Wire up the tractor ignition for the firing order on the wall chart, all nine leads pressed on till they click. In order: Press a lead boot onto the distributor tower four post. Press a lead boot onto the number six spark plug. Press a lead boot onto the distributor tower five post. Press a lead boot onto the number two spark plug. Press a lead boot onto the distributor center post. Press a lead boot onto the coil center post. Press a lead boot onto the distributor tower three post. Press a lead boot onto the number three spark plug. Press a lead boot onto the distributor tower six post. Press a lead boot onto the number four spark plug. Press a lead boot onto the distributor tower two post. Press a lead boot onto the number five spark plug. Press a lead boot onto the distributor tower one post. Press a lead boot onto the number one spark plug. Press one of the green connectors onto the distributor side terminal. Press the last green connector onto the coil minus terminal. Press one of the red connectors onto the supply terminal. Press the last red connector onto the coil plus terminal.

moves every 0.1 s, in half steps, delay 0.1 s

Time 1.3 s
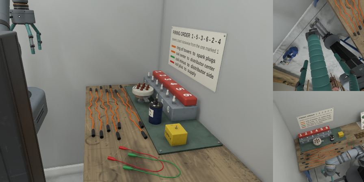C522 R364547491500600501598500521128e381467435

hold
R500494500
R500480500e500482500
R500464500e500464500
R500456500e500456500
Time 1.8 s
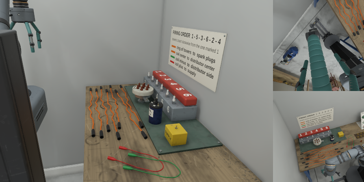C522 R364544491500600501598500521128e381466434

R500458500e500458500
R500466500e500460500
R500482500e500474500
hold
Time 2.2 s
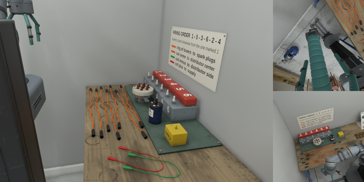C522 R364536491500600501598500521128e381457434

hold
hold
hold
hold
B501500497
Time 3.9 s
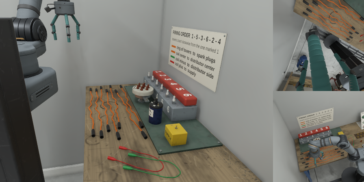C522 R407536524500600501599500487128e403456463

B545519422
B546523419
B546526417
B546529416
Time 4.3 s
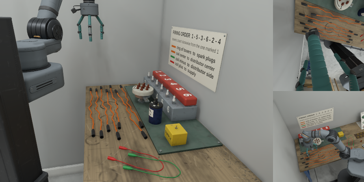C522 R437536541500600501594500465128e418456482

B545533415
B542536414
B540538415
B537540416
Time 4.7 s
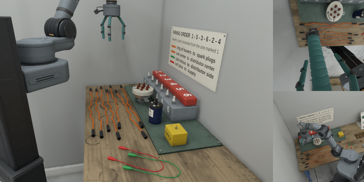C522 R463536549500600500583500445128e434456498

B533541418
B529541421
B525540424
B521539427
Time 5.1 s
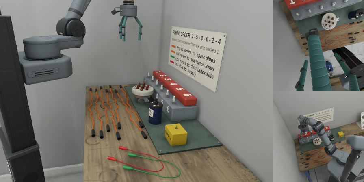C522 R490536551500600500565500424128e448456508

B517537431
B514535436
B512533441
B509529447
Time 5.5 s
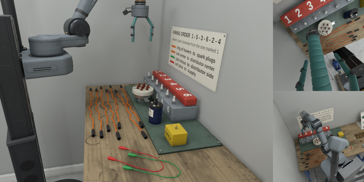C522 R506536545500600500549500413128e456456512

B506525453
B504521459
B503518466
B502514473
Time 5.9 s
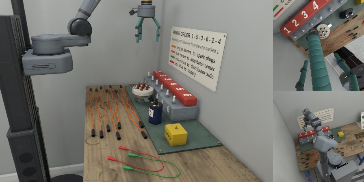C522 R514536538501600500536500407128e461456513

B501507480
B500501487
hold
hold
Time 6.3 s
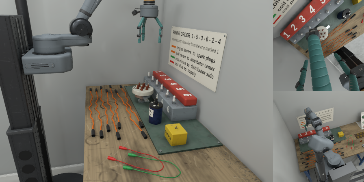C522 R517536534501600500531500405128e463456512

hold
hold
hold
hold
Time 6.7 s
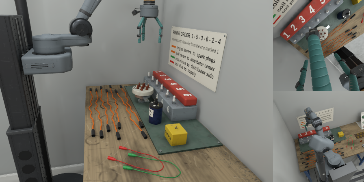C522 R517536534501600500531500405128e463456511

R496478499500502500460
R486460500498506502460
R458460499495516507460
R431474496491528509460
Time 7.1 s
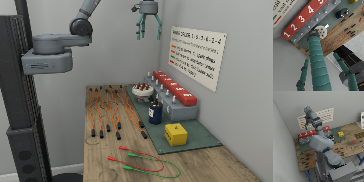C522 R515531534500600499528499404119e462455511

R423504495489532511460
R429534497490534513460
R441550497492534515460
R453550498492534515460
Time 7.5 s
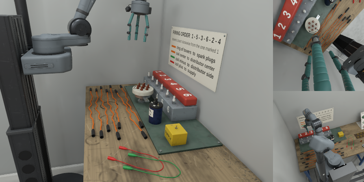C522 R500533533491599494505494400084e455452512

R459546497492534515464
R462544499494534515500
R466542498496534515500
R470540500496534517500
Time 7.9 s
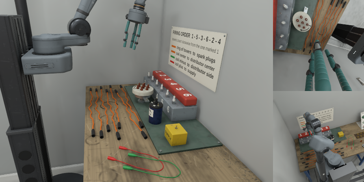C522 R492542532480598492483489402052e456454515

R474538499498534516500
R474536501498534514500
R476536501500534514500
R476536503500534516500
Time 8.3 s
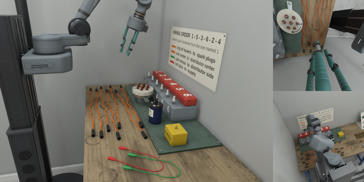C522 R485552533466594498458483411043e461456515

R480538502502534516500
R482536502502534516500
R484536502504534514500
R484538504504534514500
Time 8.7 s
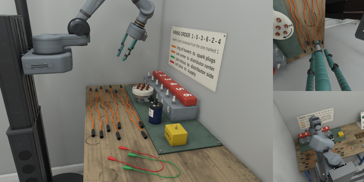C522 R481559533456589507441478422043e467460513

R484538504506534513500
R486538504506534513500
R489540505508534513500
R489542505508534513500
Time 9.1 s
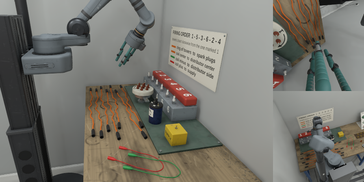C522 R478568534450583525424472441043e474464510

R491544505508534513500
R493546507510534513500
R493548509509534511500
R495552511511534509500
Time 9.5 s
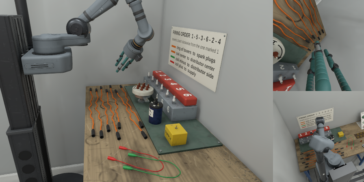C522 R476578536450575543415467459043e482471503

R496556513511534509500
R498560514511534509500
R500566516513534508500
R500566516513532506500
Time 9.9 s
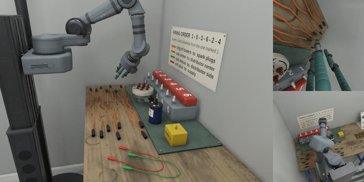C522 R475589538457568559410463476043e490483496

R499544510506520503500
hold
hold
hold
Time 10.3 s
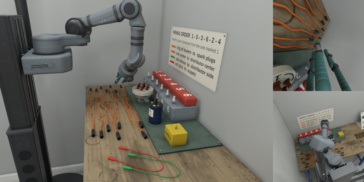C522 R474599540464563569409461487043e494494490

hold
hold
R500500502
R501502506502502500500
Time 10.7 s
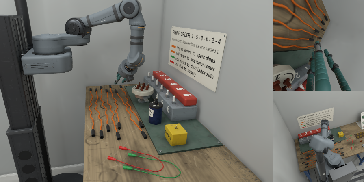C522 R475598540464563568409461487043e493493491

R503504512504502501500
R506508517506504501500e516518500
R507512521506504503500
R507516523508506503500
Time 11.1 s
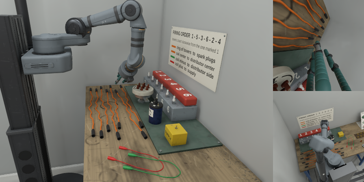C522 R475599543465561571409461488043e495496491

R507520525508508503500
R503524524506508501500
R500530518504508501500
R499534510504510501500
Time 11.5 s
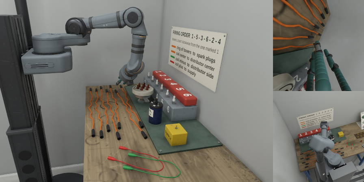C522 R476604548467556576409460490043e497503492

R494536503500510500500
R492536497498508500500
R487534494496506500500
R489532491496506499500
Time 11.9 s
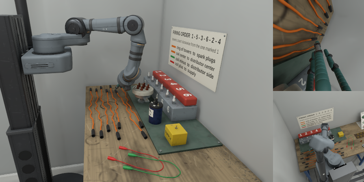C522 R475612549471555578409459496043e498512491

R491526491496504499500
R493518491496502500500
R495510495
Re542504499
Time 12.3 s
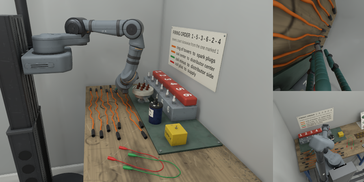C522 R473617547473557578409459499043e497516489

Re544502501
hold
hold
R496504515502502500490
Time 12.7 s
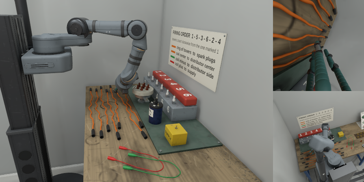C522 R473617547473557577409459499043e502517489

R486510534
R485516542
R489520540502502502500
R489522538
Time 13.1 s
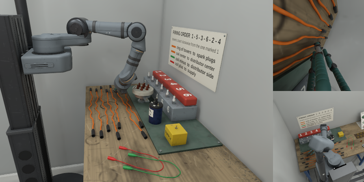C522 R471620554474557578409459499033e502520494

R488522532
R491520525
R494516519
R497510508
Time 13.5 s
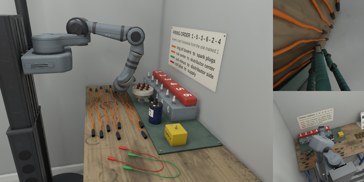C522 R469624560474556579409458499033e500525501

R497506504
R497506504500498500490
R497506504500498500490
R497506504500500500490
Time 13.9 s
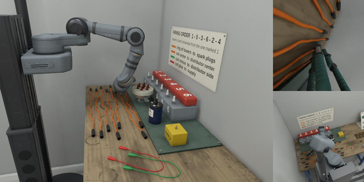C522 R469624560474555579409459499030e500526502

R495504505500500502483
hold
hold
hold
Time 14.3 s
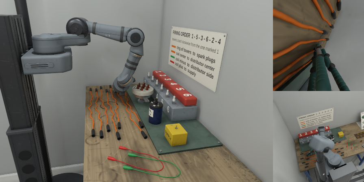C522 R468625561474555579409458500021e499527502

hold
hold
hold
R500480500
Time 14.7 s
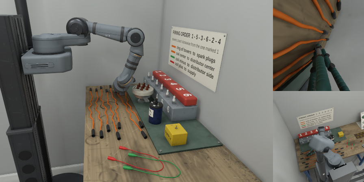C522 R468625561474555579409458499020e499527502

R500456498498498498500
R503436494487492496500
R505426489479484493500
R508424487474478489500
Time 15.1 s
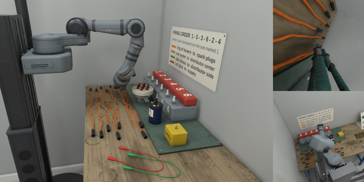C522 R469615560473561575408461499020e499516504

R510430485474476487500
R516440482476476485500
R520448481478476485500
R526456481478476483500
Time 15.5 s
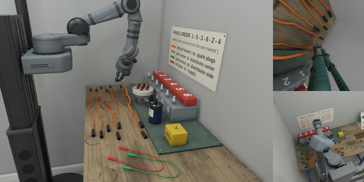C522 R471601556469576557405470490020e492488513

R530462482480476482500
R534468482481476480500
R536474481481476478500
R534476484479476476500
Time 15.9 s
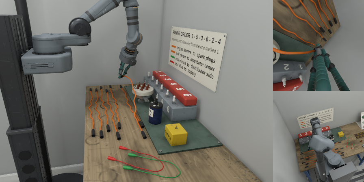C522 R478593552473588539405481477020e482473517

R535478486479478476500
R533482486479480476500
R533484486479482474500
R533486486479482474500
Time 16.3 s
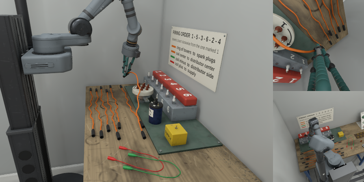C522 R485588549482595524407492465020e474465520

R533486486479484474500
R533488486478486472500
R532488484476486471500
R532488484476486471500
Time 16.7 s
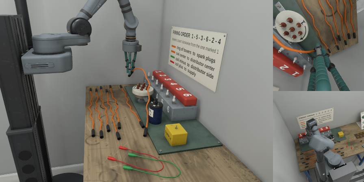C522 R492585546500600509411504454020e466461524

R534488482476486471500
R536488479478488470500
R539488477478488470500
R545486474478488468500
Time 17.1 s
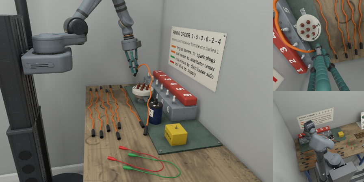C522 R501582542523597493419515443020e458460530

R550486468480488468500
R555490455482486468500
R555498443484488472500
R545510444489490477500e478542487
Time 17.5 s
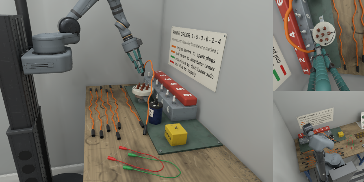C522 R512580535545588485430524433020e452463533

R534524449494492483500e475552479
R514528466495496489500
R504528483
R499522494
